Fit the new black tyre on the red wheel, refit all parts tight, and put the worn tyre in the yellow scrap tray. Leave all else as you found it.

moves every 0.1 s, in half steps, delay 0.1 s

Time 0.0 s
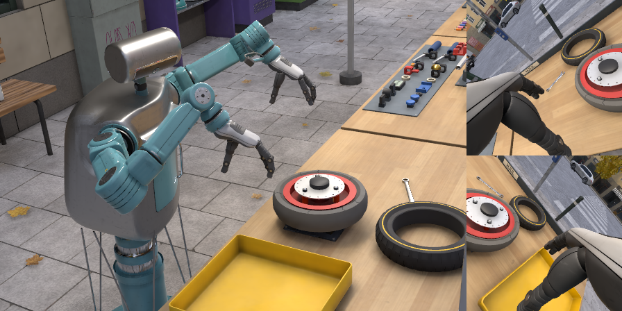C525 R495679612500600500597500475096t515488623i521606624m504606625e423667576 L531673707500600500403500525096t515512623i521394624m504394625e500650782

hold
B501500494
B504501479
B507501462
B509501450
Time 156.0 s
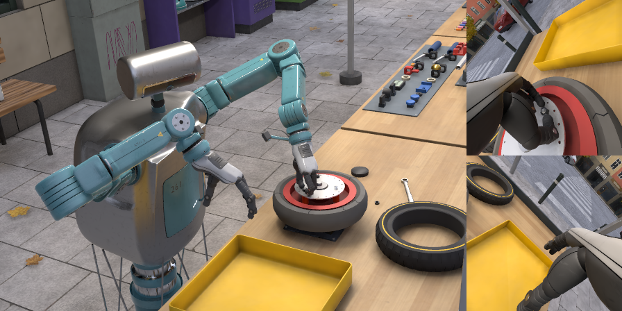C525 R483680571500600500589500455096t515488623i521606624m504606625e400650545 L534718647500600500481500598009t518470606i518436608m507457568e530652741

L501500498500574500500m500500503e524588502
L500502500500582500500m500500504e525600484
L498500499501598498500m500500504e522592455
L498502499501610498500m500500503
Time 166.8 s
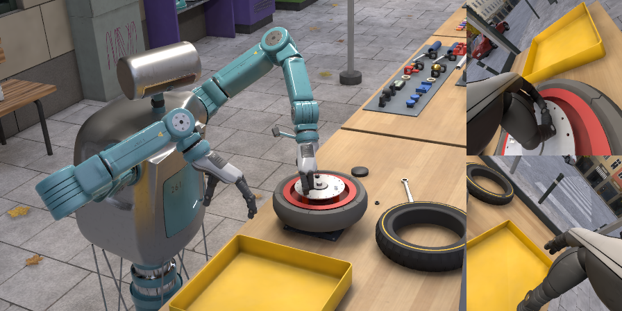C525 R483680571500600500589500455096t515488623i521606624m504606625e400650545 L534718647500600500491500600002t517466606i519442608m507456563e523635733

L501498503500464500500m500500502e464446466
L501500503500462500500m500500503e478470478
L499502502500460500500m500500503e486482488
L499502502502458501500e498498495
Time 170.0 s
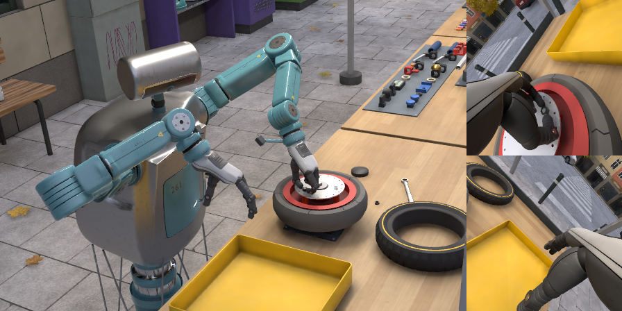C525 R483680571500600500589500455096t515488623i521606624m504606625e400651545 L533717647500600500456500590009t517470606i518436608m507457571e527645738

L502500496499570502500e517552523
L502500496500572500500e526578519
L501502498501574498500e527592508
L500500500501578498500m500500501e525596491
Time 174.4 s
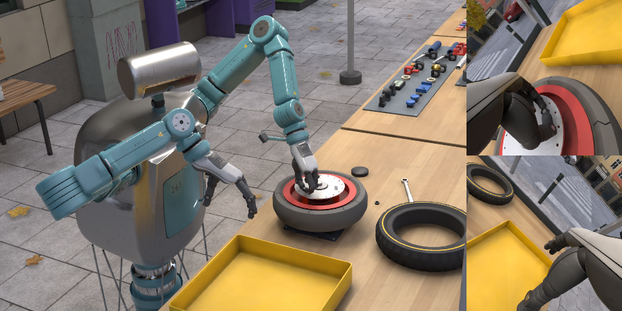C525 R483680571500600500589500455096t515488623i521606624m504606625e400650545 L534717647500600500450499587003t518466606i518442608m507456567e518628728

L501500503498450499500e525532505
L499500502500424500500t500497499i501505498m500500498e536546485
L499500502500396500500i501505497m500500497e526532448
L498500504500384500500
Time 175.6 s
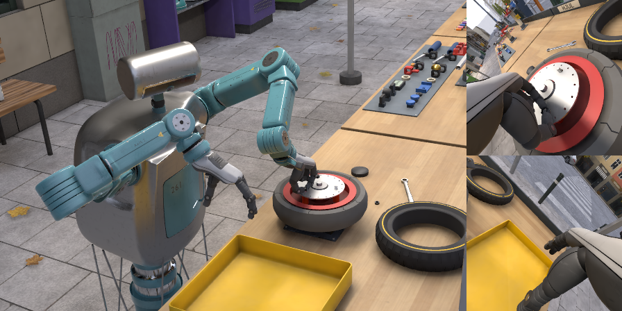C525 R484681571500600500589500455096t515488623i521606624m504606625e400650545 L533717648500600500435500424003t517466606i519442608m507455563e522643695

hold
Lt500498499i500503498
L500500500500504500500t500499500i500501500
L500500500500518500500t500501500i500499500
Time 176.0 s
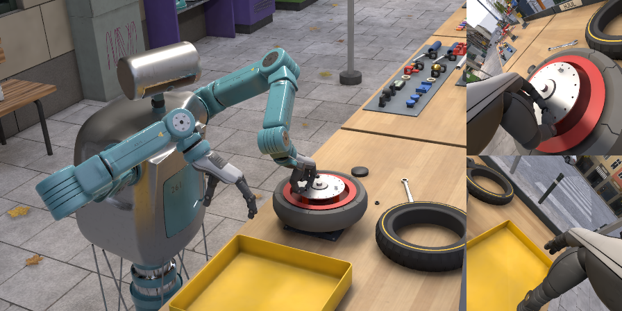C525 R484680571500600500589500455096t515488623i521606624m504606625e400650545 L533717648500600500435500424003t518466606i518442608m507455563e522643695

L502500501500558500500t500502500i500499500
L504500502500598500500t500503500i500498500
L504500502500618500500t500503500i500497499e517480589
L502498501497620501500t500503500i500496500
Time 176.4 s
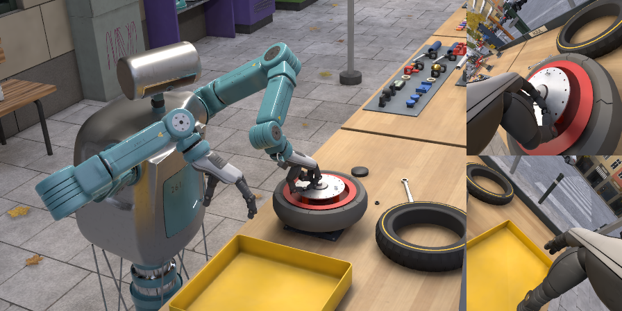C525 R483680571500600500589500455096t515488623i521606624m504606625e400651545 L533717648500600500403500476007t517469606i518439608m507455563e524640706

L503500499499620502500
L503500499500618500500t500501500m500501505e517520614
L503500499500614500500t500499500i499499500m500500506
L501500498500610500500t500499500m499500506e503524593
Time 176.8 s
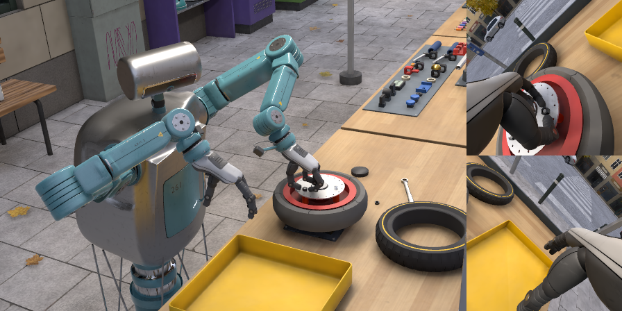C525 R483681571500600500589500455096t515488623i521606624m504606625e400651545 L533717647500600501419500558010t518471606i518436608m507456567e528644729

L501500498497596501500m499500506e496514564
L502500496497582501500m500501505
L504500497500574500500
L504500497500572500500e517556523
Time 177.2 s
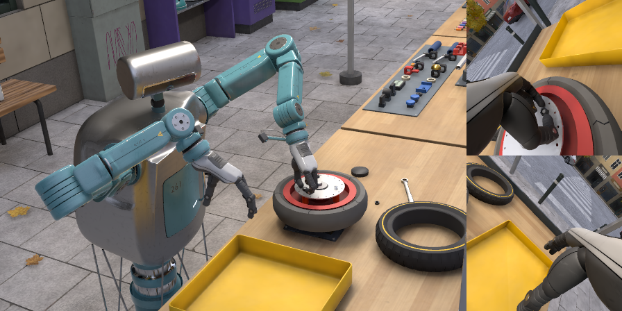C525 R483680571500600500589500455096t515488623i521606624m504606625e400650545 L533717647500600500470500595009t518470606i517436608m506456573e528647739

Re498502499 L502498496500574500500e527588517
L501500498500576500500e528596504
L499500497500584500500e526602482
L498502499500598500500e523590454
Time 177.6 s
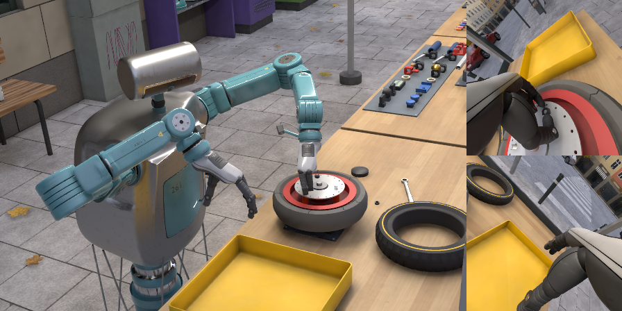C525 R483680571500600500589500455096t515488623i521606624m504606625e400651545 L534717646500600500526500597009t518470606i517436608m507456574e534667740

L498502499500610500500
L496500498498618499500
L495500497498622499500
L496502498501622498500e495492381
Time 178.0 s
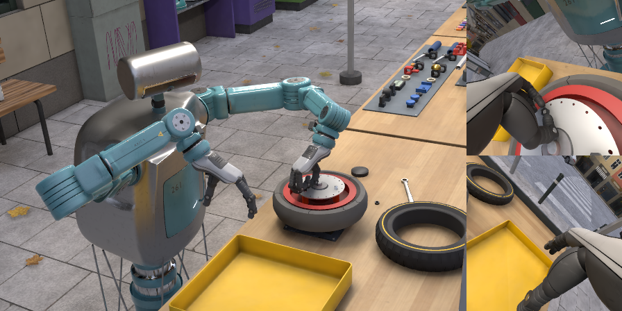C525 R483680571500600500589500455096t515488623i521606624m504606625e400650545 L533717646500600499589501545008t518470606i518436608m507456574e536676721

L498502499501620498500
L498498499500620496500e478474392
L497500501502622496500e469450398
L499498502502622496500e464432416
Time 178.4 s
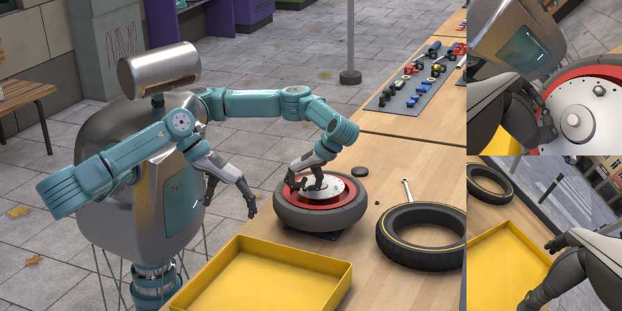C525 R483680571500600500589500455096t515488623i521606624m504606625e400650545 L532718646499600499591501460009t518470606i517436608m507456574e532671699

L501498503502602496500e468440441
L502498501502556496500
L502500501499518497500
hold
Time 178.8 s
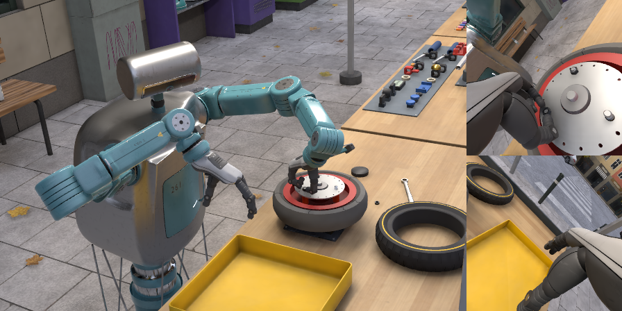C525 R483681571500600500589500455096t515488623i521606624m504606625e400650545 L532717647499600500563500422009t518470606i517436608m507456574e528663691

hold
L500500500501496498500t500496500i501505500
L501500498500492500500t500495500
L501500498500482500500i501506500
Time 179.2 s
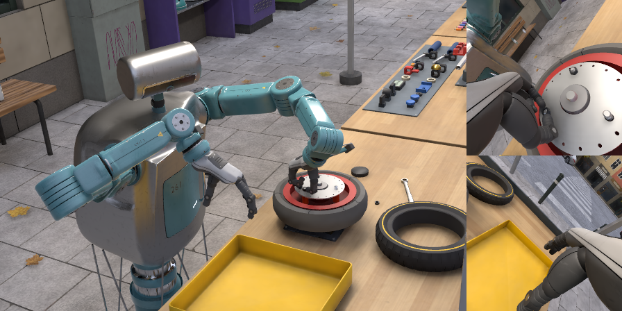C525 R483680571500600500589500455096t515488623i521606624m504606625e400650545 L532717647500600500565500424005t518468606i518439608m507456574e528663692

L500500500500466500500t500502500i500506500
L500500500500436500500t500501499i500502499e513500530
L503500499500406500500t501498498i501502497m500500498
L505500498500392500500t501495498i501502497m500500497e523496574
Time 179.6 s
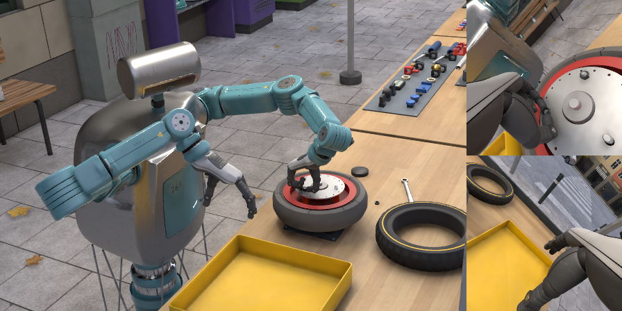C525 R483681571500600500589500455096t515488623i521606624m504606625e400651545 L532717646501600500591499460004t518468606i518442608m507456573e531664698

L503500499499388502500i501504498m500500497
L503498499499388502500i500504499m500500497e517488601
L504498500499388502500t500497499m500500497
L504500502500388500500m500500497e498472606
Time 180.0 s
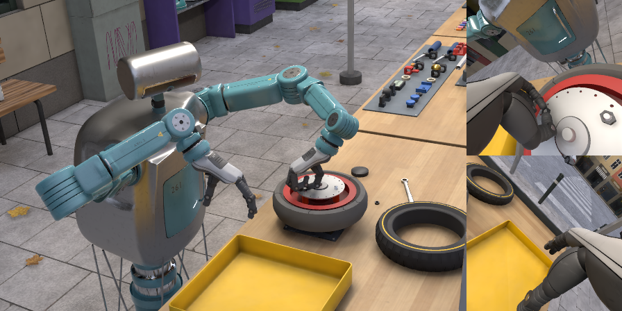C525 R483680571500600500589500455096t515488623i521606624m504606625e400651545 L533717646500600500592500539002t518466606i518442608m507456569e534662718

L504500502500388500500m500500497
L503500504498388499500i501504498m500500497e478450586
L503500504498390499500
L499498502498398499500t501497499i501505498m500500497e456404526
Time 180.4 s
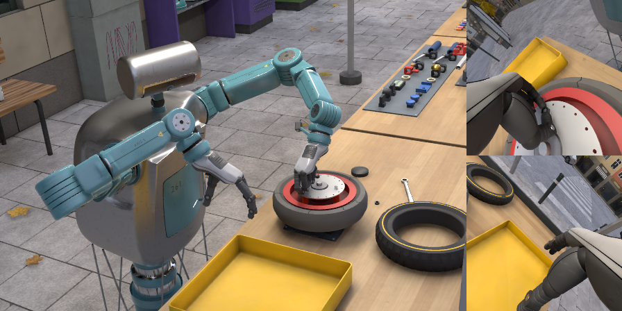C525 R483680571500600500589500455096t515488623i521606624m504606625e400650545 L534717647501600501534499594001t517465605i519442608m507456566e531651735

L498500499497406501500
L499498502497422501500
L500498504498442499500m500499499e445416456
L501500503501456498500e471460475
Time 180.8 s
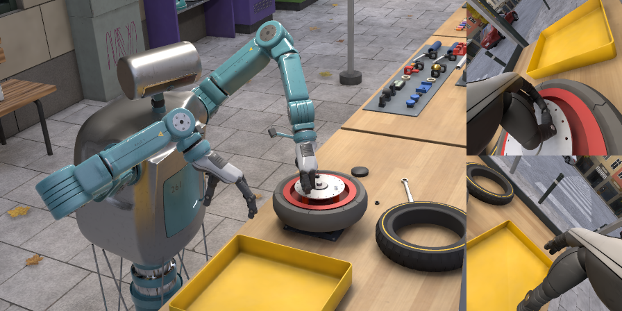C525 R483680571500600500589500455096t515488623i521606624m504606625e400650545 L534717647500600500477500597002t518466606i519442608m507456563e519629730

L499500502501464498500e485480485
L498500504503460499500e497494494
L496502503502442501500t500497499e518522505
L499500502500428500500e533542507
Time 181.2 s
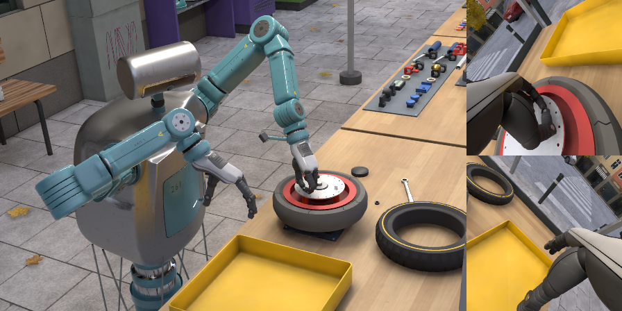C525 R483681571500600500589500455096t515488623i521606624m504606625e400650545 L534717647499600501446499584002t517465605i519442608m507455563e518629729

L501500503499422497500e539550492
L499500502499420497500e531540469
L499500502500420500500
L499500502500420500500
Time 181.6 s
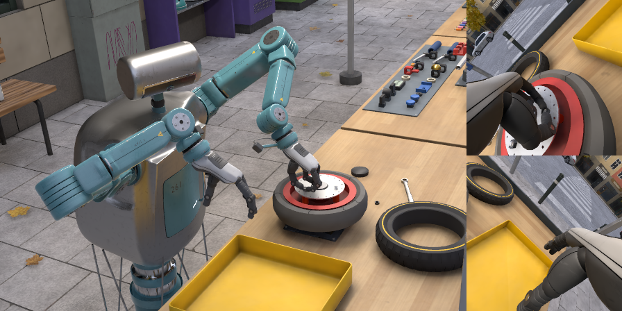C525 R483681571500600500589500455096t515488623i521606624m504606625e400650545 L534717648499600500409499541002t517466606i519442608m507455563e524636723

L497500501501420498500
L497500501501420498500
L497500501500422500500t501497499i501505497
L497500501500422500500e504528443
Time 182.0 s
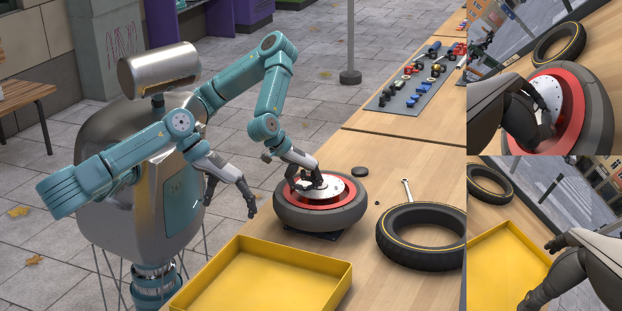C525 R483680571500600500589500455096t515488623i521606624m504606625e400650545 L533717648500600500401500484002t517466606i519442608m507455563e521635707

L497500501500422500500e514544453
L498502499500422500500
L498500499500422500500e491518450
L498500499500430500500
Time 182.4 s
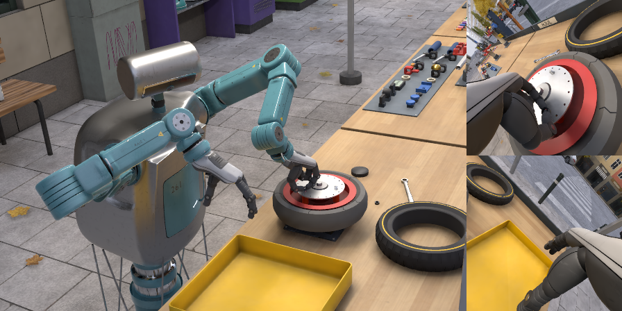C525 R483680571500600500589500455096t515488623i521606624m504606625e400650545 L533717648500600500427500432002t518466606i519443608m507455563e522642697

L498502499500460500500
hold
hold
L500496500
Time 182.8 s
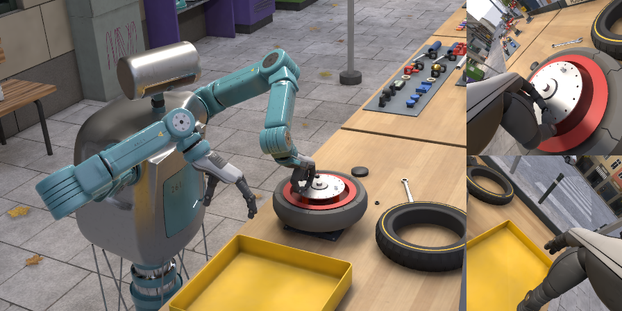C525 R483680571500600500589500455096t515488623i521606624m504606625e400650545 L533717648500600499440499420002t518466606i519443608m507455563e522644694

L500492500t500498500i500503499
L500486500t500499500m500500501
L500480500m500501503
L500478500t500498499m500501504
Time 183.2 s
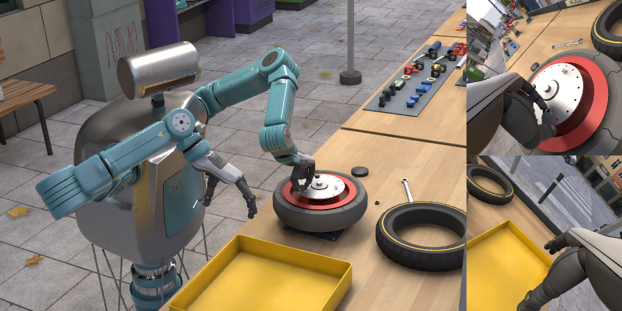C525 R483680571500600500589500455096t515488623i521606624m504606625e400650545 L532714648500600500440500420002t518466607i519443608m507456564e521642695

L500480500
L500486500
Lm500500501
hold
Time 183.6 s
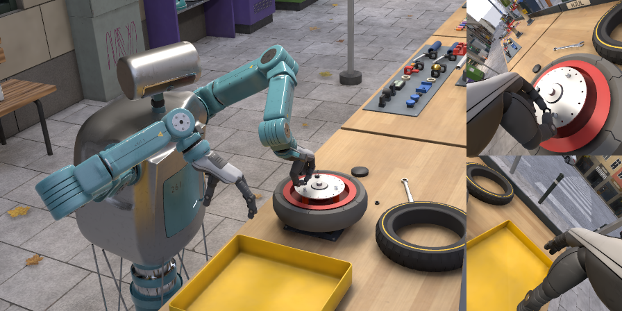C525 R483680571500600500589500455096t515488623i521606624m504606625e400650545 L532711648500600500440500420001t518466607i519443608m507456567e521641695

hold
L504490502500502500500
L505480507500510500500e495482513
L516484520500530500500
L526492535500548500500
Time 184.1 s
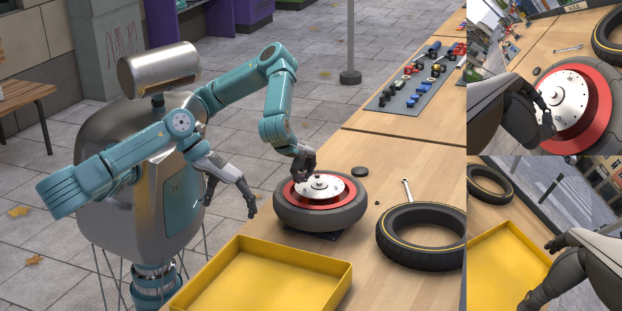C525 R483680571500600500589500455096t515488623i521606624m504606625e400650545 L534709650500600500432500427001t518466607i519443608m507456567e521638699

L534498546500564500500
L538500551500574500500t500496498i500502500
L540500552500576500500e512500619
L540500552500576500500t500495497i500503499m500500499
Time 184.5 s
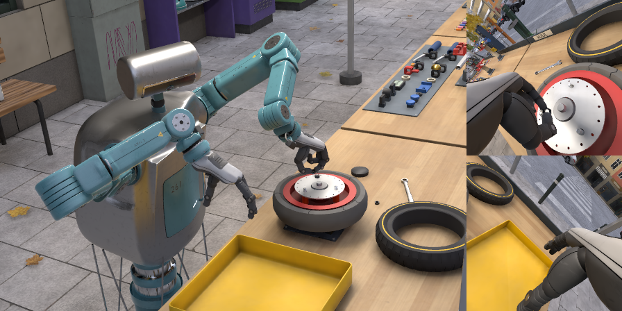C525 R483681571500600500589500455096t515488623i521606624m504606625e400650545 L542709660500600500405499470001t518466606i518443608m507456567e525637721

L538500551500576500500i501504498m500499498
L539500554500578500500m500500497
L539500554500578500500m500500497e481546633
L541500554501576498500m500499498
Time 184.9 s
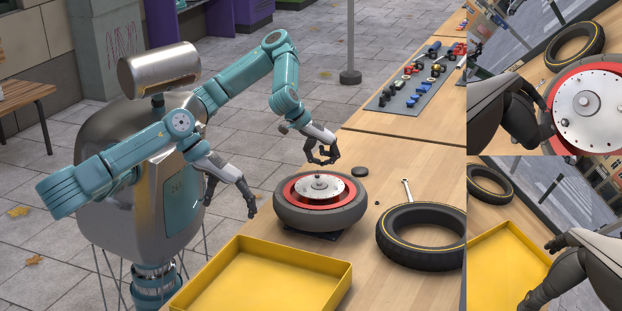C525 R483680571500600500589500455096t515488623i521606624m504606625e400650545 L551709671499600500403499526001t518466606i519443608m507456564e524645750

L540500552501576498500
L540500552500578500500
L540500552500576500500
L538500551498572499500
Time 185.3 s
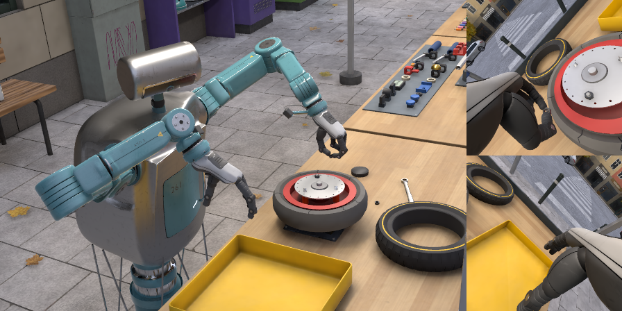C525 R483680571500600500589500455096t515488623i521606624m504606625e400650545 L559708682499600500432500573002t518466606i519443608m507455563e518657768

L537504548501572498500e496548523
L539506549501574498500e506540506
L534526546500566500500
L528552536500556500500
